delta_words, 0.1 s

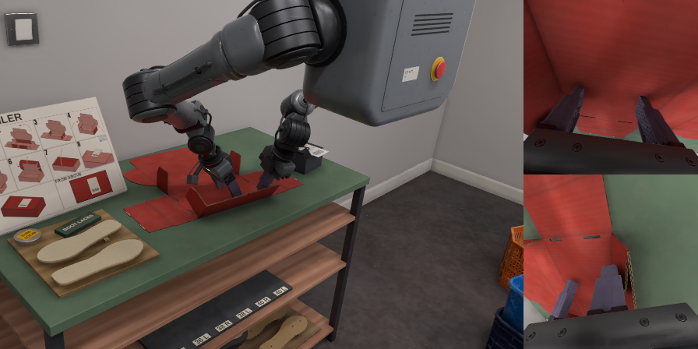R 64 658 1331, -33 92 23, 59 39 -71, 0. L -36 688 1350, 39 86 32, -63 0 78, 74. Base. Camera 707, 4 42 91, 100 -9 0

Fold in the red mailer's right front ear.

R left 12 up 15 away 10 ccw 1 open 1 L right 1 down 10 near 1 tipaway 0 open 1 B500500500
